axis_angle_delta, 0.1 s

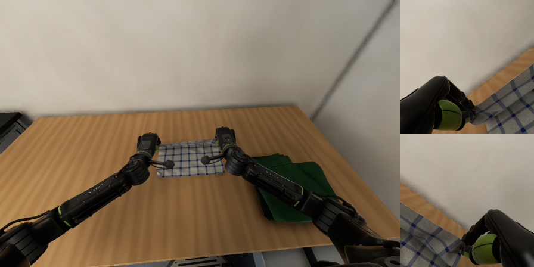R 568 -136 895, 59 2 -80, 80 2 59, 0, tips 15 40 125, 20 51 126, 7 47 126, -12 47 122, -28 49 109. L 566 142 890, 59 -3 -81, -81 5 -59, 0, tips 16 -42 125, 23 -51 126, 6 -47 126, -12 -47 122, -27 -49 110. Base. Head -6 46. Camera 103 -8 1418, 69 -7 -72, -10 -100 0

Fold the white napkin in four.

right position: -1.4 0.1 -0.4; thumb: 0.3 3.3 -1.7; index: -0.1 -1.9 -0.9; middle: -0.3 -0.9 -0.6; ring: 0.0 0.0 0.0; little: 0.0 0.0 0.0
left position: -1.5 0.0 -0.4; gripper: 0.1; thumb: 0.3 -3.2 -1.6; index: -0.4 2.0 -0.9; middle: -0.1 0.8 -0.5; little: 0.0 0.0 0.0
head: 0.1 0.0
